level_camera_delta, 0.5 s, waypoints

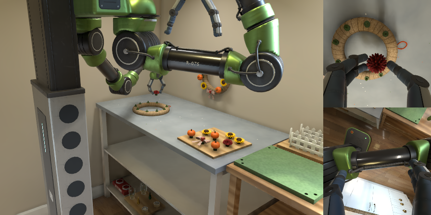R 86 21 808, -1 100 1, 90 1 -44, 126, tips 0 -75 146, 12 74 147, -12 74 147. L -32 449 1819, 0 100 -1, 96 0 29, 39, tips 0 29 145, 12 -27 147, -12 -27 147. Base. Camera 1371, 0 30 96, 100 -1 0

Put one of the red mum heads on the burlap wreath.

R500500500500500500500 L449502568501493501498t500499500i500501499m500501499 B500500500
